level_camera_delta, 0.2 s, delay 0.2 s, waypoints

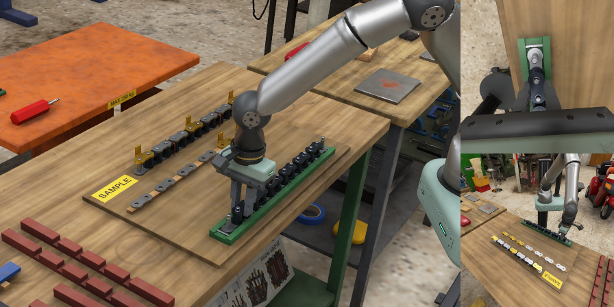R 90 831 1167, 0 100 0, -83 0 55, 21. Camera 887, 4 52 85, 100 -8 0

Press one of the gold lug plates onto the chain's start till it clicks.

R500501500500500500513
